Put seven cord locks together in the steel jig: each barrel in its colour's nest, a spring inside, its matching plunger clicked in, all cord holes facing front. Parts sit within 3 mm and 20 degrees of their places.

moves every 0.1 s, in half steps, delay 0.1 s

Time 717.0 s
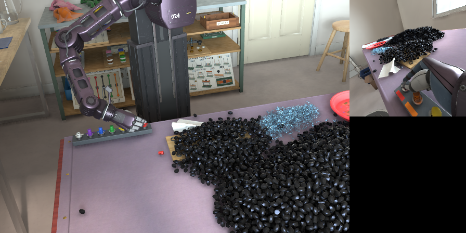C530 R455672549560559555567500426000t513531605i514546606m505537560r492534554l482533548e392605586

Rt500495500i500505500
Rt500492499i499512499m500500501r500500501l500500501
Rt500494499i499510499m500500502
Rt500499499i499505498r500500501l500500501
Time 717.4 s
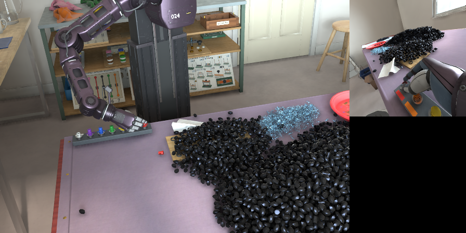C530 R455672549560559555567500426008t513524605i514552606m505537561r492534554l482533549e392605586

Ri499501500l501500501
Rr500499501
hold
Rt500501500i500499500
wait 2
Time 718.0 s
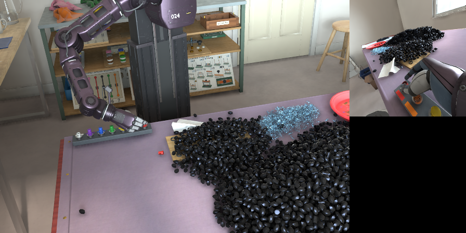C530 R455672549560559555567500426007t513526604i513553606m505537562r492533555l482533550e392605586

hold
hold
hold
hold
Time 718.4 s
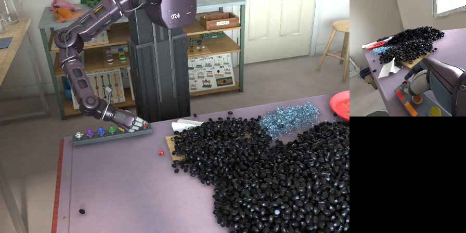C530 R455672549560559555567500426006t513526604i513553606m505537562r492533555l482533550e392605586

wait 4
R502494501
R502480501e500482500
R502462501e500464500
R504448502e500452500
R504446502e498448499
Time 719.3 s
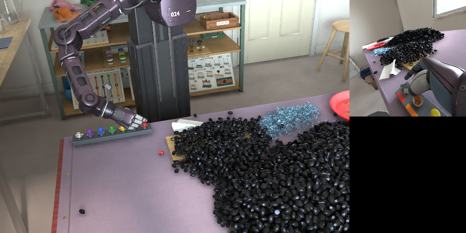C530 R455667549560559555567500426006t513526604i513553606m505537562r492533555l482533550e391598586

R502448501e498452499
R500460500e502462501
R502476501e506476501
R502492501
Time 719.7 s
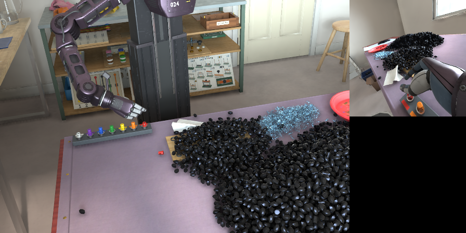C530 R455657549560559555567500426006t513526604i513553606m505537562r492533555l482533550e391590586

hold
hold
hold
hold
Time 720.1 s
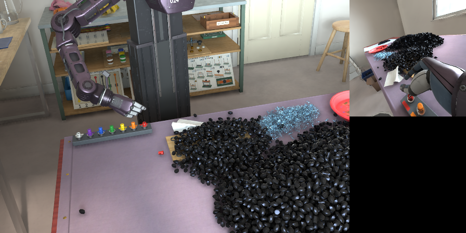C530 R455657549560559555567500426006t513526604i513553606m505537562r492533555l482533550e392590586

hold
hold
hold
hold
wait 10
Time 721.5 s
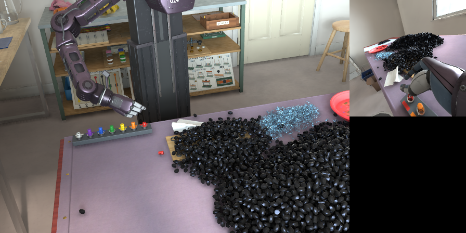C530 R455657549560559555567500426006t513526604i513553606m505537562r492533555l482533550e392590586

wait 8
R509498489496506514500t500498500i500502499e494490498
R519496476490512528500e492478494
R525494467487516536500e493464480
R525496467487516536500e499450461
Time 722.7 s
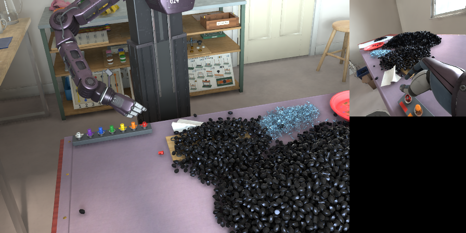C530 R457657546555568549563505423008t513525604i513554605m505537562r492533555l482533550e390585584

R525498467488516534500
R522498468489516532500
R518496473490514528500
R515494480492512523500
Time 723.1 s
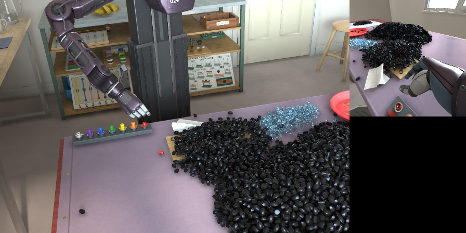C530 R461657539542583538552512416009t513524604i513555605m505537562r492533555l482533550e393574573

R513496484494510519500
R515498485493510521500
R519498476491514527500
R522498468488516534500
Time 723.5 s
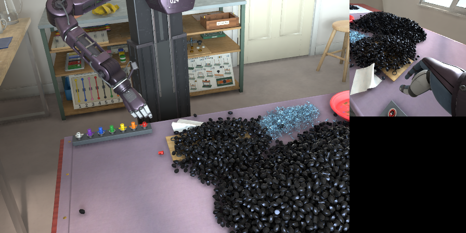C530 R463657535531590532544516412009t513524604i513555605m505537562r492533555l482533550e395575571

R524498464487518536500
R526498463486518538500
R526498465487518536500
R526500465487516536500
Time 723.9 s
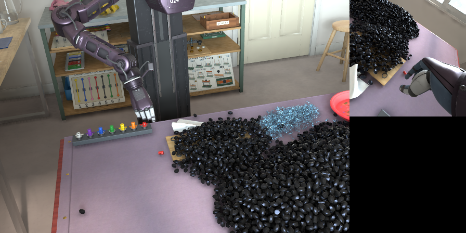C530 R467657527512597521529517406009t513524604i513555605m505537562r492533555l482533550e401586569

R525502467486516538500
R525506467486516538500
R526510470489516537500
R527514472490516535500e575516456
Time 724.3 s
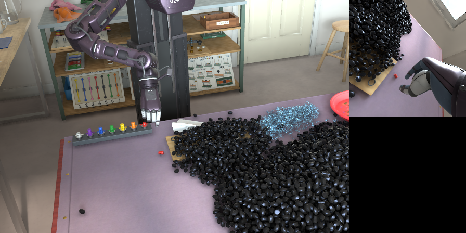C530 R472658519486598512512513402009t513524604i513555605m505537562r492533555l482533550e414598565

R524516480491512531500e568468433
R516514483492510525500e563436424
R510516487492510523500e567432430
R509522489494512525500e588436435
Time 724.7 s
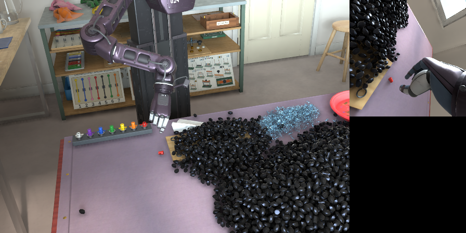C530 R475661515471595508503509400009t513524604i513555605m505537562r492533555l482533550e428589551

R507528488492514529500e610446445
R505532487489514530500e611470464
R503540493491512527500e597500487
R502546501494508519500e570522504
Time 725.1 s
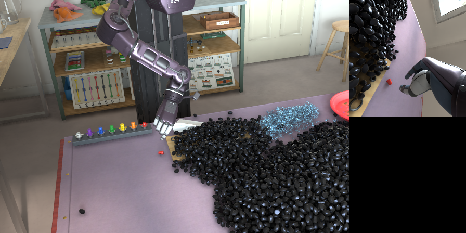C530 R476667512454588506492502400009t513524604i513555605m505537562r492533555l482533550e449583543

R500544504e542528509
R500534504
hold
hold
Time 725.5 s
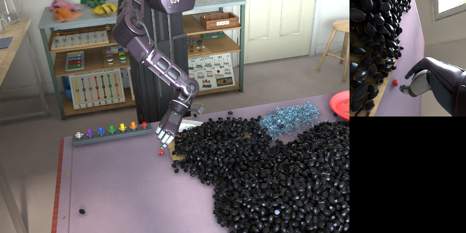C530 R476675512449586506489500401009t513524604i513555605m505537562r492533555l482533550e455587545

hold
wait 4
R500498504
hold
hold
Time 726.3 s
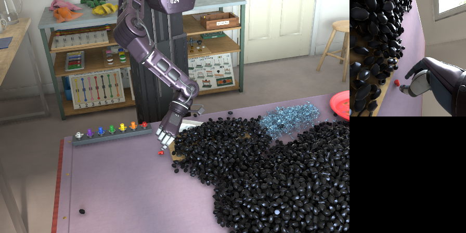C530 R476675512449586506490500401009t513524604i513555605m505537562r492533555l482533550e455587545

hold
R498506499
R496514500
R496518500
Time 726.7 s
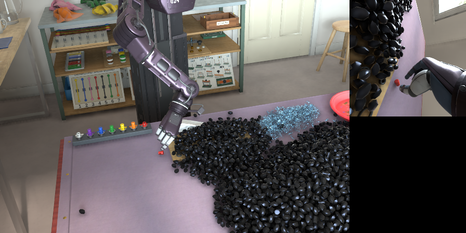C530 R475676512449586506490500401009t513524604i513555605m505537562r492533555l482533550e455588545

R497518501498502499500
R499516502
R499510502
R502508501
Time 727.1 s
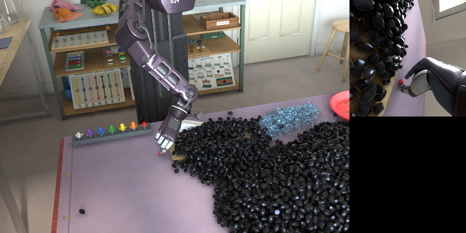C530 R475679512449586506489500401009t513524604i513555605m505537562r492533555l482533550e456590546

R502508501
R501508503
R501506503
hold
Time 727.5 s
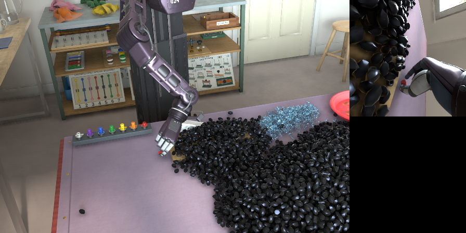C530 R475681512449586506489500401009t513524604i513555605m505537562r492533555l482533550e457592547

R499500502
hold
hold
Ri500500501
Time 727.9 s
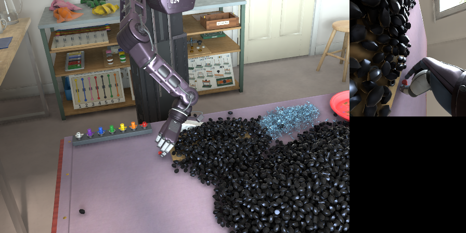C530 R475681512449586506489500401009t513524604i513555605m505537562r492533555l482533550e457592547

R502500501502500501500
R502500501506504501500
R502500501509506499500t500503500i500498500
Rt500500501i500500499
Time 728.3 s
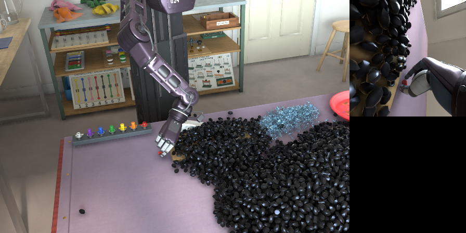C530 R475681512449586510486503401009t513525604i513555606m505537562r492533555l482533550e457592547

hold
Rt500499500
Rt500506500i500497501
Ri500497501
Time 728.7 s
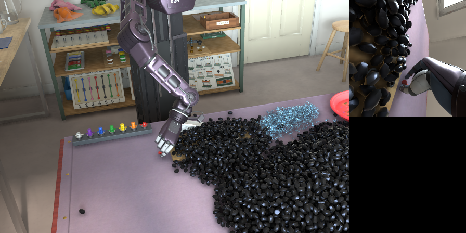C530 R475681512449586511486504401008t513525605i513555605m505537562r492533555l482533550e457592547

Rt500506500i501496501
Rt500506500i501493500
Rt500503499
Rt500503498i501495498r500500499
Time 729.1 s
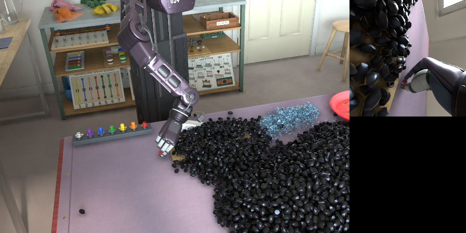C530 R475681512449586510486504401002t513530605i513553607m505537562r492533555l482533550e457592547

Rt500503498i501495498m500500499l500500499
Rm500500498r500501498
hold
hold
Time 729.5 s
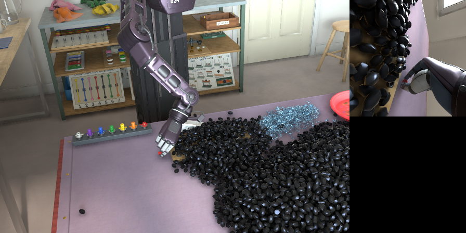C530 R475681512449586510486504401002t513530604i513553606m505537561r492534554l482533549e457592547

hold
R498500504
hold
R499498502
R499494502
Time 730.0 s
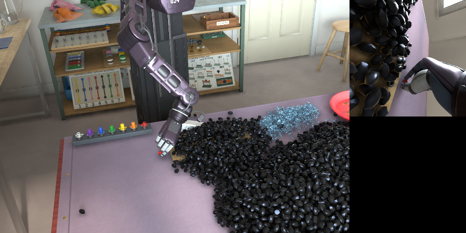C530 R475681512449586511486504401002t513530604i513552606m505537560r492534553l482533549e457592547

R499490502
R501484503
R501480503
R502476501
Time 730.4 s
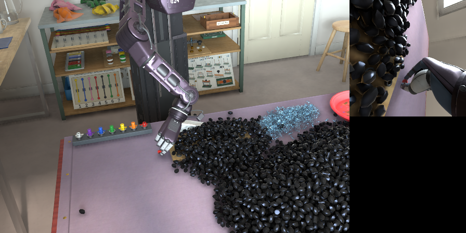C530 R475679512449586511486504401002t513530604i513552606m505537560r492534553l482533549e455590546

R502482501
hold
hold
R499500502
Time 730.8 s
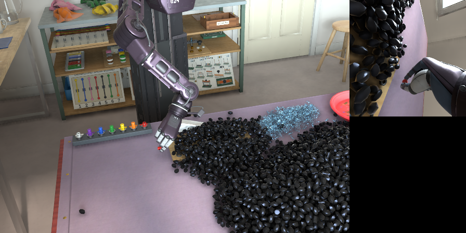C530 R475676512449586511486504401002t513530604i513552606m505537560r492534553l482533549e455588545

hold
hold
hold
R501498503
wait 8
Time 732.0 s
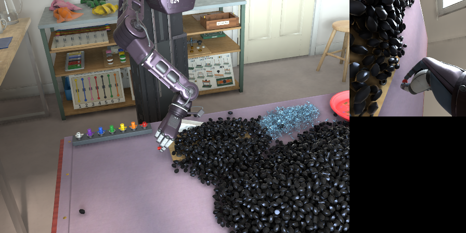C530 R475676512449586511486504401002t513530604i513552606m505537560r492534553l482533549e455588545

hold
hold
hold
hold
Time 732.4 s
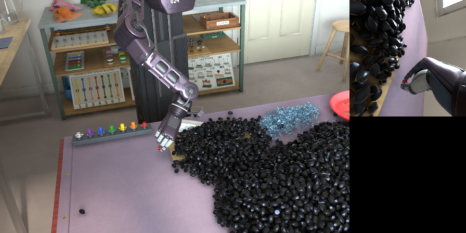C530 R475676512449586511486504401002t513530604i513552606m505537560r492534553l482533549e455588545

hold
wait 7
R501488503
R501474503e493478491
R500460500499500497500e487462486
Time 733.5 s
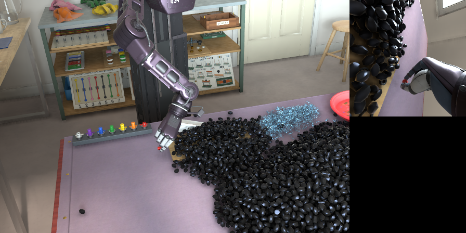C530 R475675512449586511486504401002t513530604i513552606m505537560r492534553l482533549e454587545

R500454496501498494500e478458484
R497454471502496481500
R496460442502492470500
R495470415500490463500
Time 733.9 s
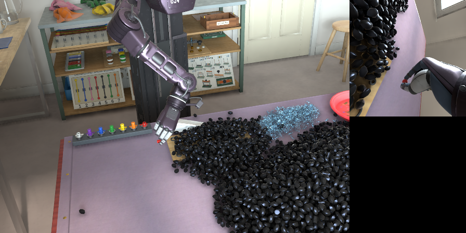C530 R475667508457590510489506401002t513530604i513552606m505537560r492534553l482533549e446579542

R495478400500490463500
R496484396500490463500
R494490402499490462500e493500501
R491494418499490461500
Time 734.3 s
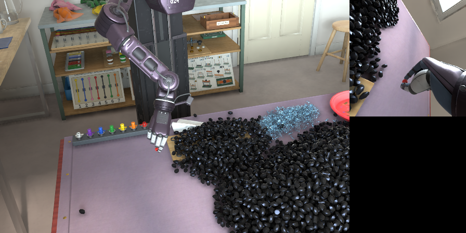C530 R474663488480598509497509400002t513530604i513552606m505537560r492534553l482533549e442577542

R489496434499490461500
R484498461499490461500
R481498483498490460500
R476498510498490460500
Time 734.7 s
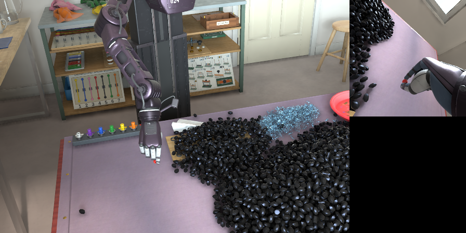C530 R473663476507599509507509401002t513530604i513552606m505537560r492534553l482533549e438579544

R474500535499490461500
R473500564499490462500
R472500586500492463500
R477498590500492470500
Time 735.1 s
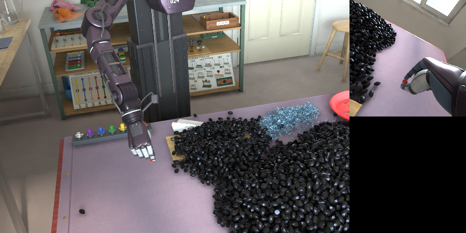C530 R468663484532594509515504401002t513530604i513552606m505537560r492534553l482533549e421579550

R481500585501494477500
R487502581502494479500e436512549
R489502578502496481500e436528560
R488498573501496483500e437528567
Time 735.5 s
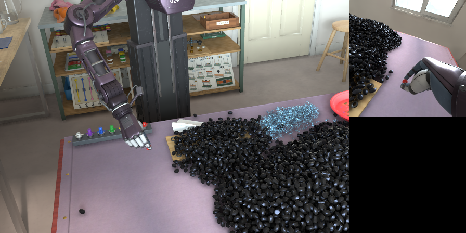C530 R464663500547588511520502402002t513530604i513552606m505537560r492534553l482533549e408581560

R490496570500496485500
R492498570500494485500
R488500573500494485500
R487500577500496485500
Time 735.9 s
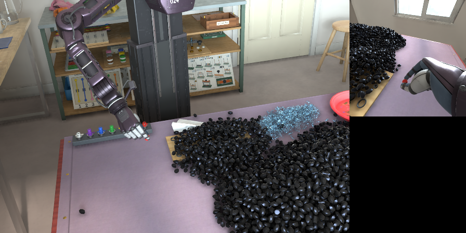C530 R462663514556582513523499403002t513530604i513552606m505537560r492534553l482533549e398587574

R486502585501496483500
R482506599502496481500
R478508608500496478500
R476510614501494477500e492554642
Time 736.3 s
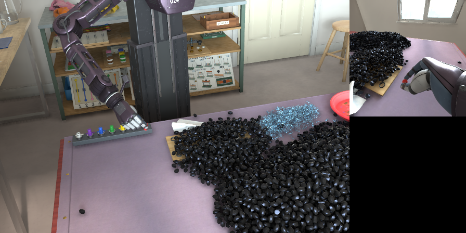C530 R458663532564575515526497403002t513530604i513552606m505537560r492534553l482533549e391596596

R478516597500494478500
R486526568501496483500
R496526540503498488500
hold
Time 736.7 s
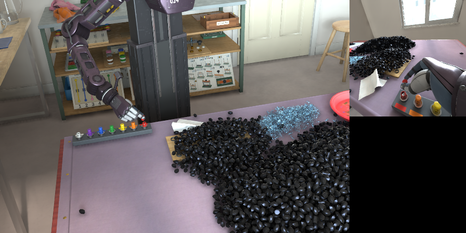C530 R454666549573566516528493404002t513530604i513552606m505537560r492534553l482533549e394604615

R503504503501498498500
hold
hold
hold
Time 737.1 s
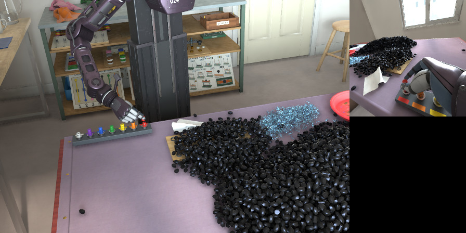C530 R454667550574565517529493404002t513530604i513552606m505537560r492534553l482533549e395605615

hold
R504500500
R504502500
hold
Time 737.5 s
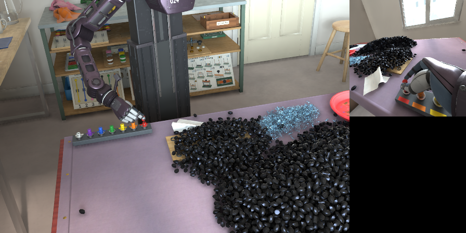C530 R455667550574565517529493404002t513530604i513552606m505537560r492534553l482533549e395605615

R503500499
hold
hold
hold
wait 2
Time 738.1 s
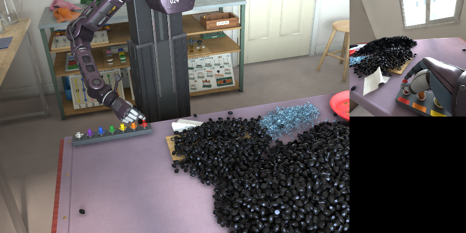C530 R455668550574565517529493404002t513530604i513552606m505537560r492534553l482533549e395605615

hold
hold
hold
hold
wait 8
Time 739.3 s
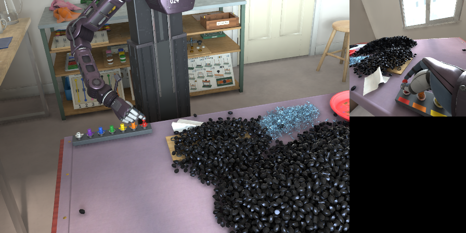C530 R455668550574565517529493404002t513530604i513552606m505537560r492534553l482533549e395605615

hold
hold
hold
hold
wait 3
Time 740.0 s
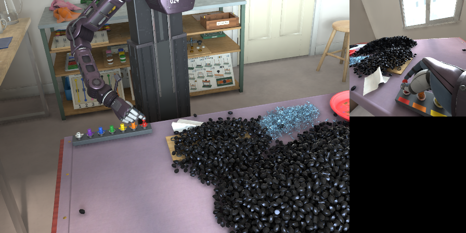C530 R455668550574565517529493404002t513530604i513552606m505537560r492534553l482533549e395605615

hold
hold
hold
hold
